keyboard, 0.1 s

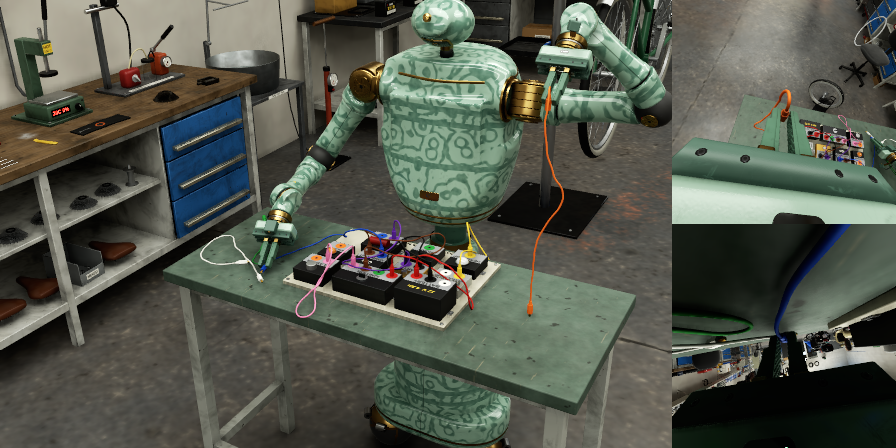R -240 994 1837, -27 56 -78, 94 -1 -33, 12. L 441 493 1608, -43 63 -65, -84 -2 54, 11. Base. Camera 1877, -2 43 90, 100 5 0

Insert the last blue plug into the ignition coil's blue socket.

R> d1 r12 w1 l3 x11 L> x11
